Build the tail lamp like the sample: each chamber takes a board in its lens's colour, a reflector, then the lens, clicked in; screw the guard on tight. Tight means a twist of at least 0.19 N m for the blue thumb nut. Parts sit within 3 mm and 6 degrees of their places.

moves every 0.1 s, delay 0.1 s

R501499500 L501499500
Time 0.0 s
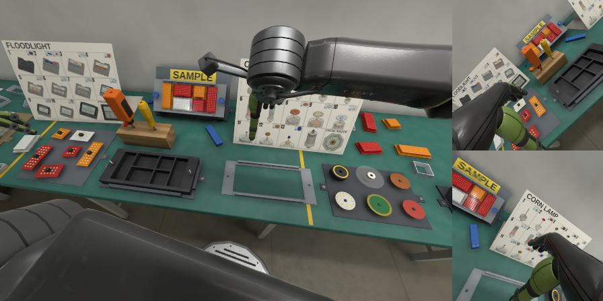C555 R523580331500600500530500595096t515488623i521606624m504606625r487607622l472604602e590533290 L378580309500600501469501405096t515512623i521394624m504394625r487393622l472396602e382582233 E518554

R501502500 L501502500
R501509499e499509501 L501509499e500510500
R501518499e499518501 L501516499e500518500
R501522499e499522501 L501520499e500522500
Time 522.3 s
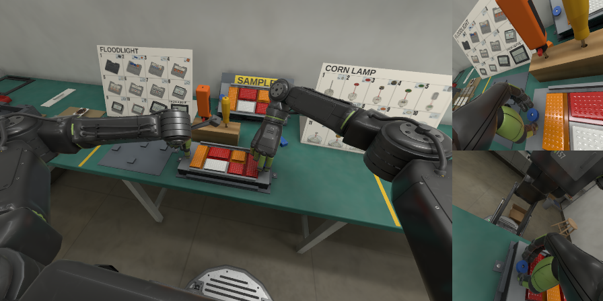C549 R535617338499600500459499409027t515526625i524568625m506568625r490540566l479539560e580558300 L466615352500600500540500409027t515474624i524432625m507432625r490459564l479461557e403562309 E512548

hold
Ll500500501
Rt500502500i500499500m501499500 Lt500499500m500501500
Rt500506500i500496500m501495500 L500499499t500495500i500504500m500505500
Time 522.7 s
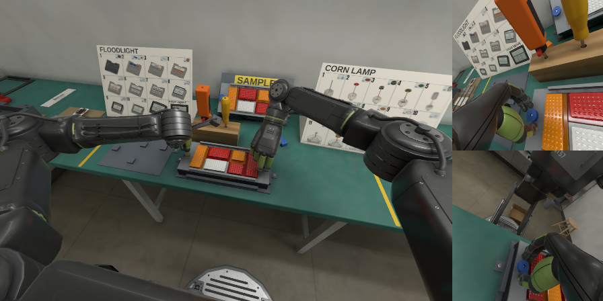C549 R535617338500600500459500409027t515526625i524568625m506568625r490540566l479539560e580558300 L466615352500600500541500409027t515474624i524432625m507432625r490460566l479462559e403562310 E512548

Ri500495500 L501500500
R500499498500510500500t500501500i500495500m500495500e508498497 L501501500500510500500t500495500i500504500m500505500
R500499498500526500500i500495500m500496500 L501500499500526500500t500499500i499500500m499500500
R501499498500537500500t501511497i499497499m499497499r500500499l500500499 L500499499500536500500t501490497i499503499m500503499r500500499l501499499
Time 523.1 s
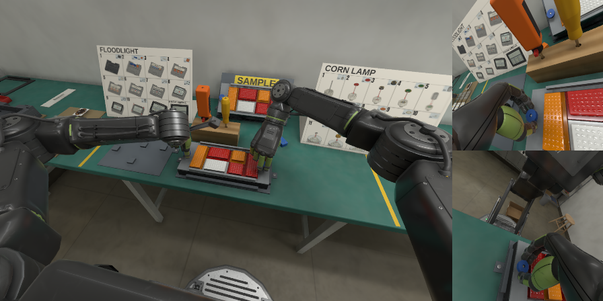C549 R535617338500600500449500414020t514528625i524563626m507562625r490540566l479539560e581558299 L467615352500600500530500405020t515471625i524436625m506437625r490460566l478461560e401562309 E512548

R501500499500541500500t503521494i499495498m499494497r500500497l500500497e537500484 L500500499500539499500t501482494i499507498m500507497r500500497l501500497
R501500499500540501500t505527491i499492497m499492496l501500497 L500499499500539499500t501477492i499511497m500509496l501500497
R501499498500540501500t505524492i499491497m500492496r500500497 L500499499500539499500t501479493m499510496r500500497l501500497e480492479
R500499498500534501500i498490497m500491496r500500497l501501497 L501499499500532499500i498511497r500500497l501499497
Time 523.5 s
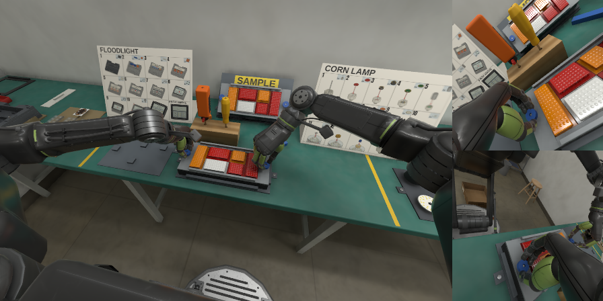C549 R535617338501600500409501458016t514531624i524563625m506561625r491540563l479539557e596558293 L466615352499600499473499404017t516469624i524436625m506437625r490460563l479461557e391560299 E512548

R500499498500523501500 L501498499501521499500t501479493m500510496
R500499498500516501500t505523492r499500497l500500498 L501498499501515499500t500483494i498509497m500508497r500500497l500500498
R500499498501514500500r499500497l500500498e509494494 L501499499500513500500t500486496i499507498m500506498l500500498
R500499498501513500500 L501499499500513500500r500499497l500500498
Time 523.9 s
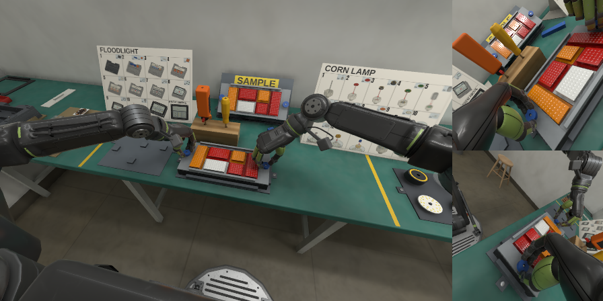C549 R535617338500600500400500490016t514531624i523563625m506561625r490540560l479539554e605557287 L466615352500600500444500417017t515469624i524436625m506437625r490460560l479460554e387558294 E512548

R500499498500513501500 L501498499500513500500l500499498
R500499499500520500500i499489496r500501498l500501498 L501499499500519500500t501484495m501507497r500499498
R500500499500530500500e511483490 L500499498500529500500t501485495r500499498l500499499e501500501
R500499499500535500500 L500499498500534500500l500499499
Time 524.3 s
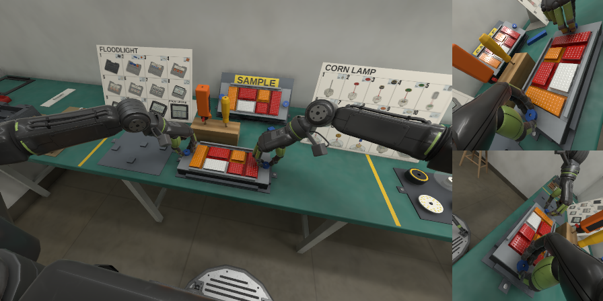C549 R535617338501600500402501518016t514531624i524563625m506560624r490540557l479540552e609554284 L466615352500600500424500434017t515469624i524436625m506437625r490459557l479460552e386558294 E512548

R500499499501532500500r500502499l500501499e502468494 L501499498500532499500t501485495m500508497r500499499e507499508
R500499499501530500500 L501499498500529499500t502482494i498509497m499510496r499498499l500499500
R500499498500529500500e499485498 L501498498500528500500t503480493i498510497
R499500498500528501500e502504499 L501498498500527500500t503479493m500511496
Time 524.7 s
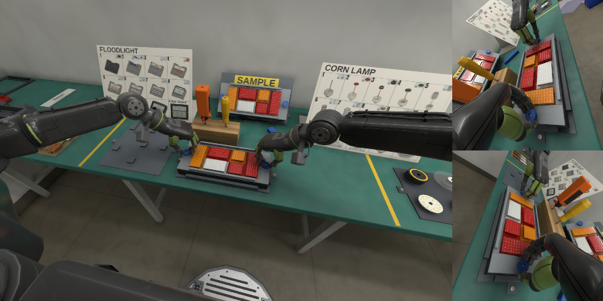C548 R535617338501600500420501560016t514531624i524563625m506560624r490542556l478541551e611541281 L466615353500600500403500475017t514469624i524437625m506437625r490457556l478458551e388558297 E512548

R499500499500527501500e504518500 L501498498500527500500
R499500499500531500500e501520503 L501498498500530500500
R499500499501537500500t506524492r500501500 L501498498500535500500
R499500499501540499500 L500498498500538500500
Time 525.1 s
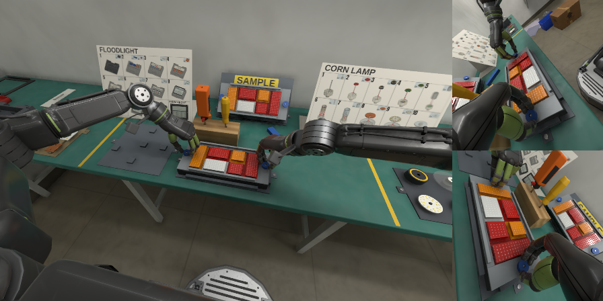C549 R535617337500600499454501589016t513531624i524562625m506560624r490542556l478542551e612545281 L466615353500600500402500518017t514469624i524437625m506437625r489457556l478458551e394560303 E512548

R499500500501541500500 L500498498500540500500
R499500500501542500500 L500498498500540500500
R499499500500541500500e470505523 L500498498500539501500e532499521
R499499500500541499500t507524491 L500498498500527501500
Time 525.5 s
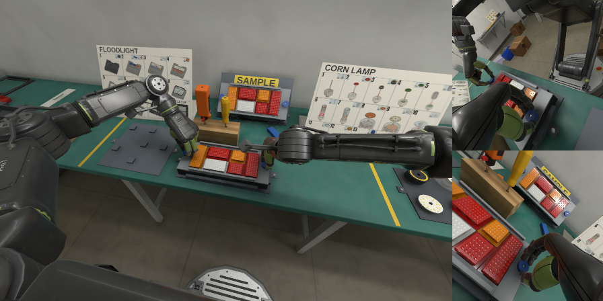C549 R535617337499600500514500599016t513530624i524562625m506560624r490543556l478542551e605549287 L466615353501600501428500569017t514469624i524437625m506437625r489457556l478458551e406562312 E512548

R499499500500540499500 L500498498499512501500
R498499499500529499500
hold
hold
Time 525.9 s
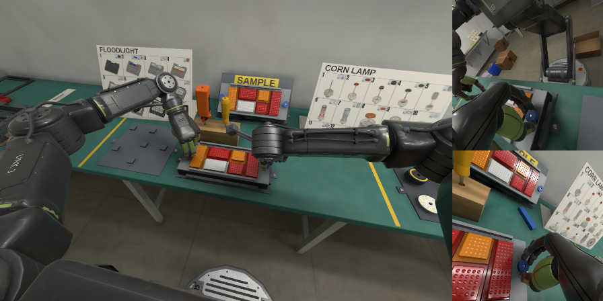C549 R535617337500600500558500582016t513531624i524563625m506561625r490543556l478542551e593552294 L467615352501600500442501581017t514469624i524437625m506438625r489457556l478458551e412562316 E512548

R499498500t507521493i498490497m499492497 L499496497t503480493i499508497m499509496
R499497501500497500500t503510498i499496499m500496499e499495500 L499495497501496501500t501491498i499504499m500504499
R499497501500478500500t500499500i500501500m500501500e516492492 L499495498501477501500t500501500i500499500m500499500e482496491
R499497501500458500500t500498500i500503500m501503500 L499496498500457501500t500502500i500497500m501497500
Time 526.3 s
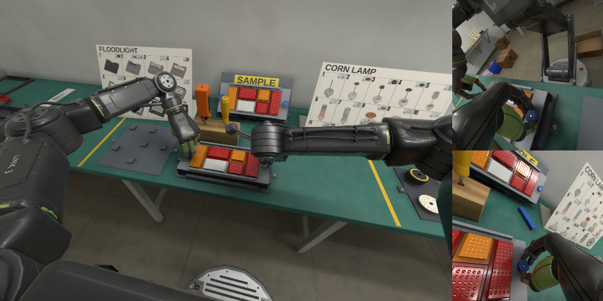C549 R535616337500600499553500585017t513530625i524563625m506561625r490543556l478542551e593550294 L467614352500600500437500578018t513471624i524437625m506438625r489457556l478458551e411561315 E512548

R499498500500448500500t500496500i501505500m500505500e539494475 L500496498500448501500t501504500i500495500m500496500
R501499499500447500500i500503500 L500499498500447501500
R501499500500451500500i500501500e528494477 L499500499501450500500i500498500m500498500
R501499500500456501500t501499500m500502500r500499502l500499501e518489483 L499500500501455500500t501501500m500498500r500501502l500500502
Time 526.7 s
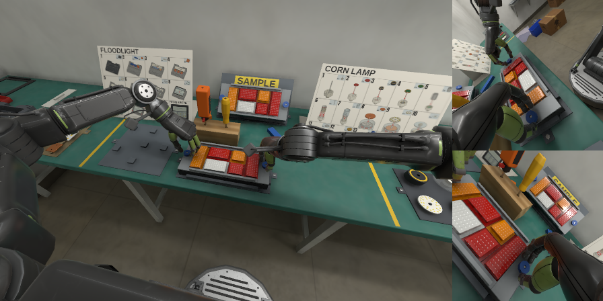C548 R535617338501600499481501598026t513526625i524567625m506566625r490543556l478542551e607549286 L467614352499600500401499515027t514474624i524433625m506433626r489457556l478458551e397561305 E512548

R501498499500461501500r500500504l501497503 L500499500500459500500r500502506l501502505
R502498500500466501500i500501500l500498505e504488494 L501498499501464500500
R502499500500469501500r500500504 L501499499501468500500i500499500l500500503
R501498500500470500500t501500500l500500502 L500499499500470500500r500500502l500500502
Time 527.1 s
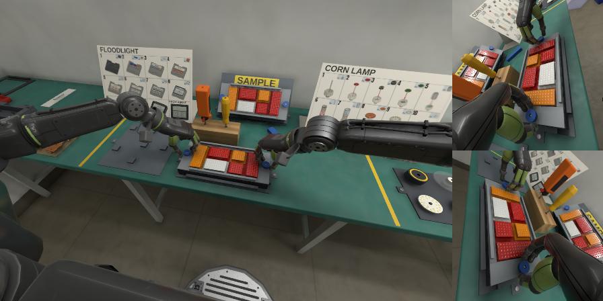C548 R535616338501600499432501573027t514526625i524567625m506567625r490543560l478539555e612543281 L466614352499600500409499458028t515475624i524433625m506432626r490459561l478460555e388558296 E512548

R501498500500469500500r500497504l501500502e499512503 L500498499500469500500r500500502
R500499499500468500500r500498504 L501499498500469500500l500500502
R500499499500468501500l500500502 L501499499501468500500r500500502
R500499498500464501500l500500502 L501499499501465501500l500500501
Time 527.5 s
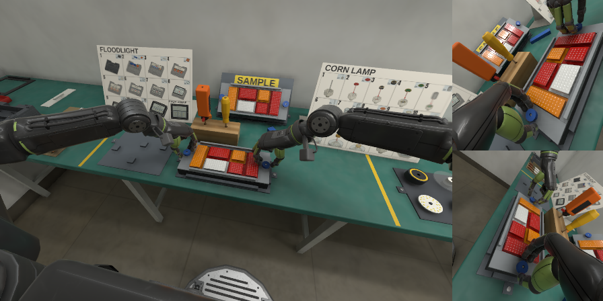C548 R535616338501600500406501535027t515526625i524568625m506568625r490540565l479539557e611548282 L466614352500600499437500422028t515475624i524432625m506432626r490459563l478460558e386557294 E512548

R500499498500459500500m500501501e480518517 L501498499500459501500r500500502
R500499499500454500500l500500502 L501498500500454500500r500501501
R500499499501450500500e463510526 L500499500501450500500l501501501e530503530
R500499499501447500500 L500499500501451501500r500501501
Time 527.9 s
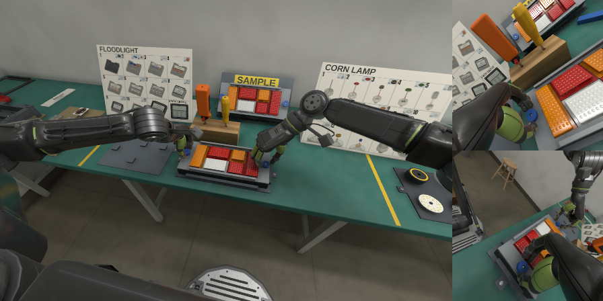C548 R535616338500600500404500474028t515526625i524568625m506569626r490540566l478539559e604556288 L466614352501600500494500400028t515475624i524432625m506432626r490459565l478460558e391559300 E512548

R500499499500446499500e450501525 L501500499500463501500
R500500499500450499500 L501502498499478501500
R500500499500464499500 L500500498500490501500
R500501498500478499500
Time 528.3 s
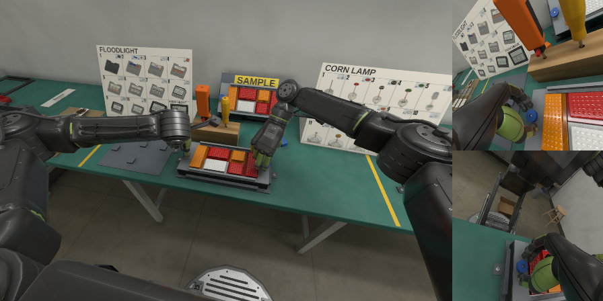C549 R535616338499600499447499415028t515526625i524568625m506569626r490540566l478539560e585558298 L466615352501600500540500408028t515475624i524432625m506432626r490460566l478461559e402561309 E512548

R502501498501489499500
R502500499
hold
hold
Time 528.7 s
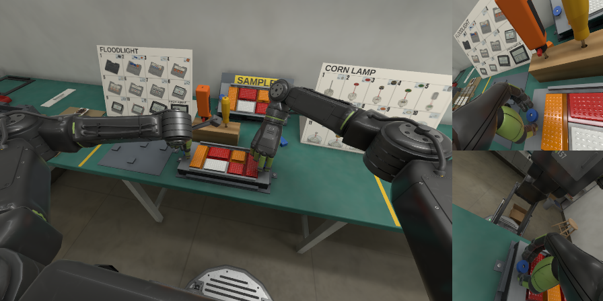C549 R535617338499600500459500409028t515526625i524568625m506569626r490540566l478539560e579559300 L467615352500600500541500409028t515475624i524432625m506432626r490460566l478461559e403561310 E512548

R501499498t500506500i500496501m500494500 L500499500t500495500i500504500m500506500
R502499498500503499500 L501500501500503500500
R502499498500517500500t500505500i500495500m500494499e516498494 L501500500500516500500t500495500i500504500m500506500
R501499498500532500500t501503499i499498499m500498499 L501499500500531500500t501500500i500504501m500504500
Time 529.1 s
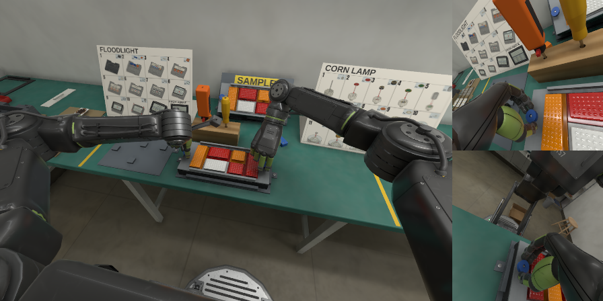C549 R535617338500600500455500411021t514528625i524565626m506563626r490540566l478539560e580559300 L467615352500600500537500407022t514473625i524435625m506437626r490460566l478461559e403561310 E512548

R502499498500540500500t502510497i499496498m500496498r500500499l501500498 L500498499500538500500i500504500
R502499498500541501500t503518494i499493497m500493496r500500497e538500483 L500499499500539499500t500490497i499502499m500503498r500500499
R501499498500541501500t504523492i499490497m500490495l501500497 L501499498500539499500t501481494i499506497m500506496r500500497l500500498
R501498498500541501500r500500497 L501499498500540499500t501475491i498510496m500509495l501500497
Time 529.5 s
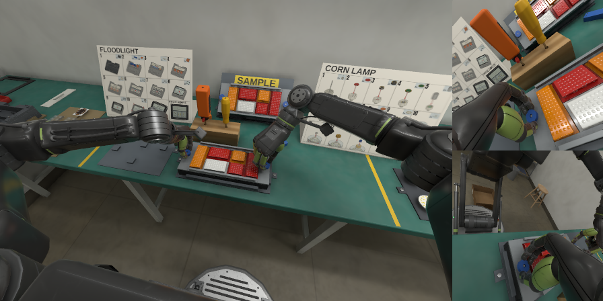C549 R536617338501600500414501449017t513531624i524563625m506562625r490540564l479539558e594558294 L467615352500600500483499401018t515471624i524436625m506440625r490460566l478461559e393559301 E512548

R501498499500541501500i498490497r500500497l501500497e531492479 L501498499500540499500t501478492r500500497
R501499499500541501500m499490496 L501498499500539499500t501479493i498511496r500500497l501499498
R501498499501541501500t505521493r500500497l500500498 L501498499500538499500l501499498
R501498499501539500500t504514496i499493498m499493498l500500498 L501498498501537499500r500500497l500500498
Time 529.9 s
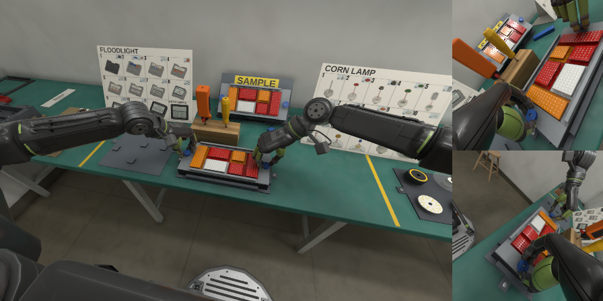C549 R536617338501600500400501509016t513531624i524563625m506562625r491540561l480539555e608555285 L467616353500600499431499428017t515469624i523436625m507439624r490460562l479460556e387558294 E512548

R500499499500535500500r499501497l500500498e506470492 L501498498501534499500l500500498
R500499500500532501500t505514496l500501498 L501498498500531500500m499510496r500499497l500500498e507500509
R501499499500530501500t506516495m500493497e499477497 L501497498500529500500t502483495i499509498m499508497r500499497l500499498
R500499498500529500500t507518495i498491498m500493497r500501499l500501499e501494498 L501497498500528500500t502481494i499511497m499509496l500499498
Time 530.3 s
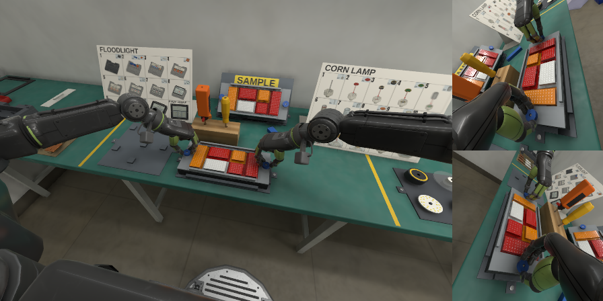C549 R536617338501600500417501556016t512531624i525563625m506561625r490541558l479540552e611543281 L467615353500600500405500469017t514469624i523436625m506439625r490460559l479460553e388558296 E512548

R500499499500529500500t507520493i497490497m500492496r500501499l500501499e501505500 L501498498500527500500t502486496i499508498m500507498r500499498
R501499499500498500500t508521493m500491496r500501499e500500500 L501499499500498500500l500499499
Rr500501499l500501499 Lr500498499
Rt509521493i498489496r500501499 L500498498m500506497
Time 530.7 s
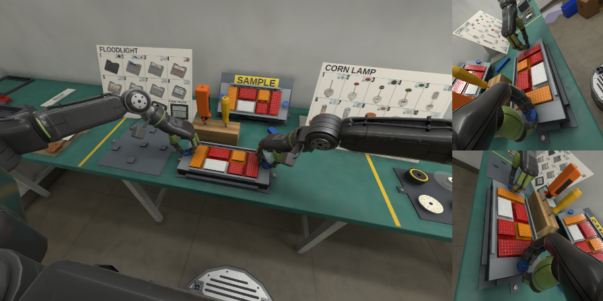C549 R536617337501600499427501568015t512532624i524563625m506561625r490542556l478541551e612541280 L467615353500600500401500483017t514470624i524436625m506439625r490459556l478458551e391559299 E512548

hold
hold
L500498498500515500500
R500499498 L500498499500531500500
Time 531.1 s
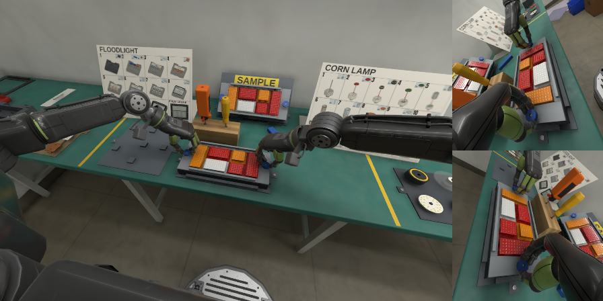C549 R536617338501600500425501566015t513531624i525563625m506561625r490543556l478541551e612541280 L467615353500600500401500484017t514470624i524436625m506439625r490457556l478458551e390559299 E512548

L500499499500537500500
L500498498500538500500
L500498498500538500500e527501522
L500498499500537500500
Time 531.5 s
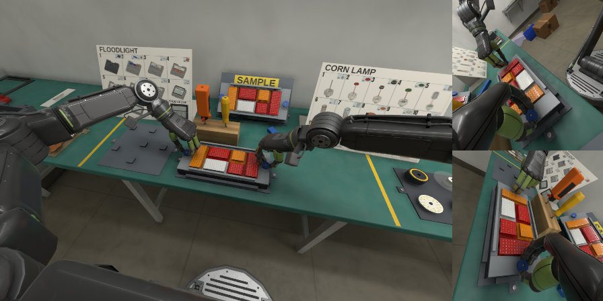C549 R536617337501600499425501566015t513532624i525563625m506561625r490543556l478541551e611541280 L466615353500600500408500539017t514469624i524436625m506439625r490457556l478458551e398561306 E512548

L500498499500537500500
L500498498500535500500
L500498498500522501500
L499498499500508501500
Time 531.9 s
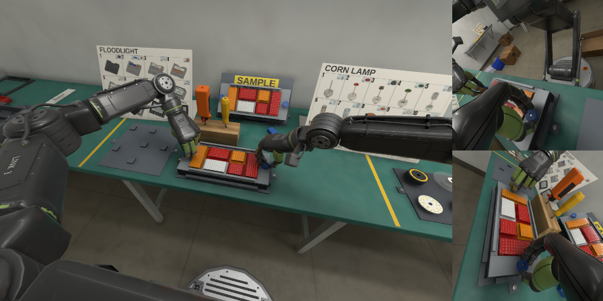C549 R536617337501600499425501566015t513532624i525563625m506561625r490543556l478541551e611541280 L467616352500600500439500579017t515469624i524436625m506439625r490457556l478458551e410562315 E512548

hold
Rt508520493i496487496 Lt502484495i499510497m499508497
Rt506515495i497490497m500493497 L499497498t502487496i499508497m500507497
R499498498t502505499i499497499m500498499 L499496498t501496499i499503499m500502499
R498497498500502500500t500499500i501501500m500501500 L499494497500496500500t500501500i500498500m501499500
R498497498500512500500t500497500i501503500m500503500e501507500 L499494497501477500500t500503500i500496500m500497500e481495489
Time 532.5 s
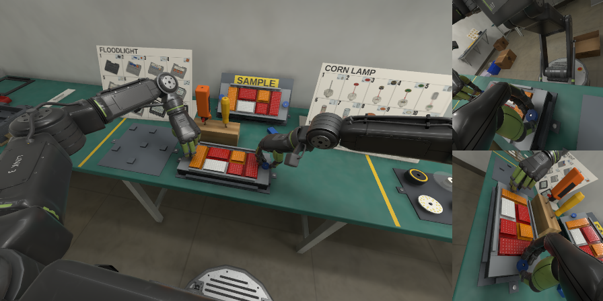C549 R536617337501600499425501566016t513531624i525564625m506561625r490543556l478541551e611541280 L467616352500600500441500581018t514470624i524436625m506439625r490457556l478458551e412562315 E512548

R499498498500524500500t501497500i500504500m500503500 L499496498501457500500t500503500i500495500m500496500e465495478
R500498498501530500500i500502500 L498498498500448500500i500497500e460497471
R500499500501531500500 L499499499500446500500m500496500r500501502l500501501
R500501500501526500500 L501499500501447500500t501501500r500500503l501502502
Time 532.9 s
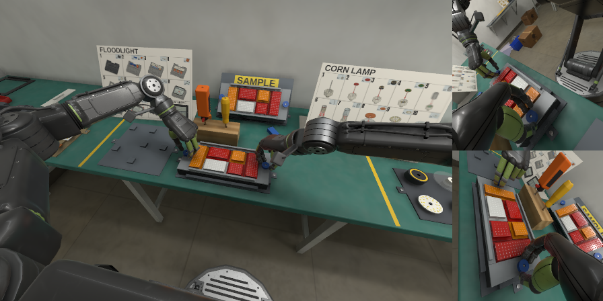C549 R535616337501600499448501585023t513528624i525568625m506565625r490543556l478541551e611543281 L466614352499600500409499542026t514473624i524431625m506434625r490457556l478458551e400561308 E512548

R500504500501520500500i499500500m500501500r500498503l500499501 L501500500501449500500l501502502
R501502500501511500500t501499500m500502500r500498506l501498505 L502498499501455499500r500501503l501501502
R501500499500504500500 L502498498501459499500r500502504l501501502
Rr500500504 L501498498501462499500r500501504l500500505e491491490
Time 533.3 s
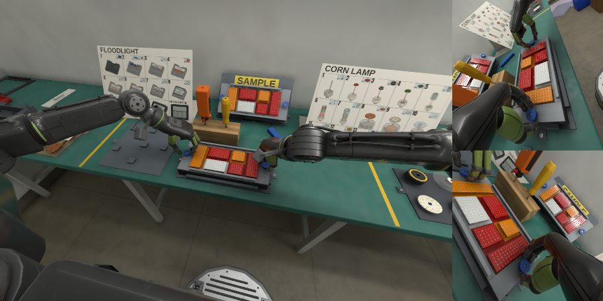C548 R535618337501600500475500597025t513527624i524568625m506566625r490541559l478540553e609546284 L466615353499600500405499470028t515474624i524431625m506432625r490458559l479460553e389559297 E512548

Rr500500502l500500502 L501499498500464500500r500501504l500500504
Rr500500502 L501498499500463500500r500500502
Rr500500502l500500502 L501498499500462500500r500500502l500500502e504506504
Rr500500502 L501499499501459500500r500500502
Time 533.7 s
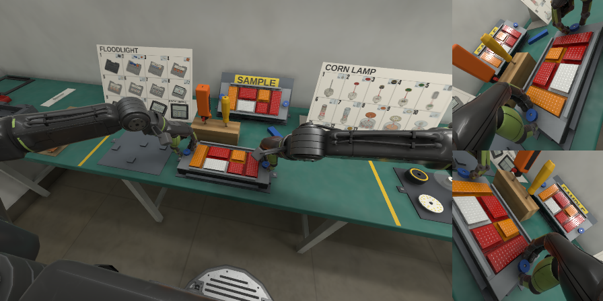C548 R535617338501600500476501597026t514527624i524568625m506567625r490541563l478539557e609545284 L466614352499600500435499424028t515474624i524431625m506432625r490460564l479461558e387556295 E512548

Rr500500502l500500502 L501499500501455500500
L501498500501451500500
L501499500500449501500
Rl501500500 L501500499500457501500e533503529
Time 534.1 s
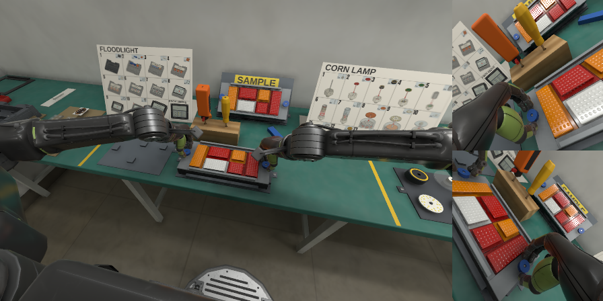C548 R535617338501600500475501597026t514527624i524568625m506567625r490541565l478539559e609545284 L466613352501600500495500400028t515474624i524431625m506432625r490460566l478461559e393559301 E512548

L501501499500471501500
L500500499500484501500
hold
Rl500500501
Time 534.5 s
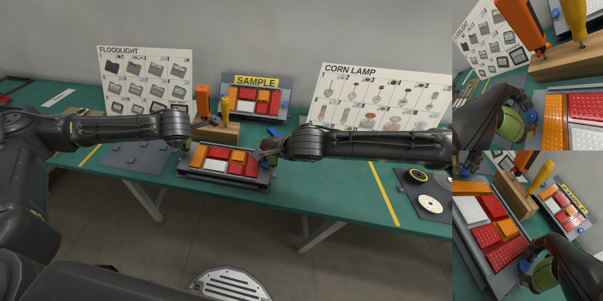C549 R535617337501600500476501597026t514527624i524568625m506567625r490541566l479539559e608545284 L466614352500600500541500409028t515474624i524431625m506432625r490460566l478461559e402561310 E512548

hold
Lt500498500i500502500m500502500
L501500499t500496500i500504500m500505500
L502500499i500504500
L502500499500512500500t500499500i500504500m500505500
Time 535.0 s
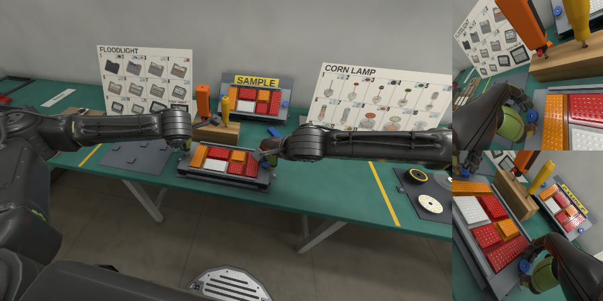C548 R535617337501600500475501597026t514527624i524568625m506567625r490541566l479539560e609545284 L466615352500600500541500409024t515473624i524433625m506434625r490460566l478461559e403561310 E512548

L501500499500528500500t500502500i500504500m500501500
L500500499500537500500t500499500i499500500
L500499499500539500500t500489497i499503499m500504498r500500498l501500499
L500499498500539499500t501480494i499507497m500509496r500500497l501500497
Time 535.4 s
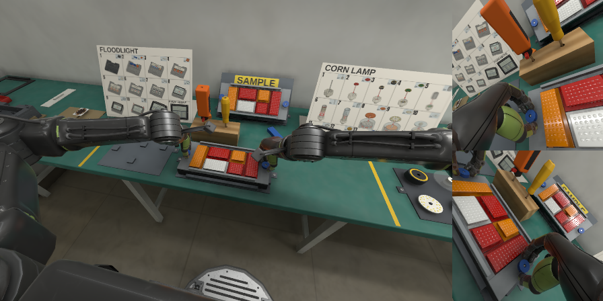C548 R535617337501600500475501597026t514527624i524568625m506567625r490541566l479539560e609545284 L467615353499600500508500400022t515473624i524437625m506436625r490460566l478461559e396560305 E512548

L501499499500539499500t502478493i499511497m499510496e481491480
L501498499500539499500i499511497r500500497l500500497
L501498499500540499500m499510496r500500497
L501498499500539499500i498511496r500500497l500500498
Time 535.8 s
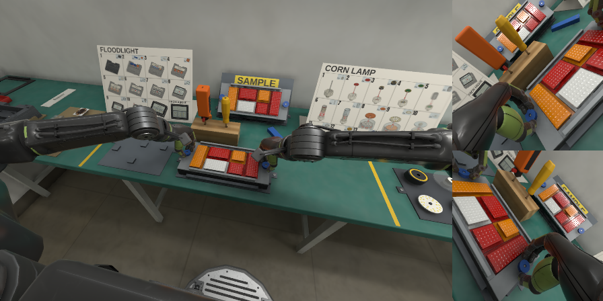C548 R535617337501600500475501597026t514527624i524568625m506567625r490541566l479539560e609545284 L467615352499600500452499412017t515469624i524436625m506438625r490460563l479461556e388557296 E512548

L501498499500538499500r500500497l501499498
L501498499500538500500
L501498498500539500500t501480493r500499497l500499498
L501498498500540499500
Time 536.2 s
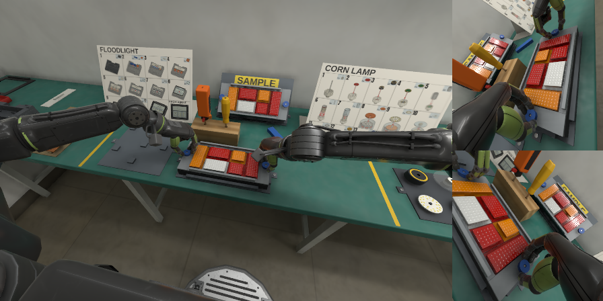C548 R535617337501600500475501597026t514527624i524568625m506567625r490541566l479539560e609545284 L467615353499600500412499452017t516469624i523436625m505439625r491460559l479460554e388557296 E512548

L501498498500540499500
L502498498500540499500t500480493r499499499l500499499
L502498498500539500500t499486496i499508498m501505498r499499499e525503524
L501497498500540500500l500499499
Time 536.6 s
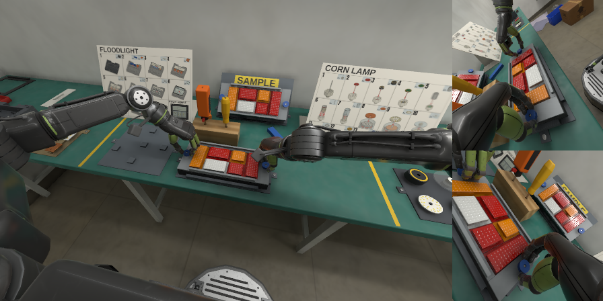C549 R535617337501600500475501597026t514527624i524568625m506567625r490541566l479539560e609545284 L467615352500600500400500509017t515469624i523437625m505439625r490459557l479459552e394561302 E512548

Rt501500500 L501497498500539500500t500484495i499509498m501506498r500499499
L501498498500539500500t500486496i499508498
L501498498500539500500t501483495i499508497m500507497r500499499e533498522
L501498498500530500500t501481494i499509497m499508497
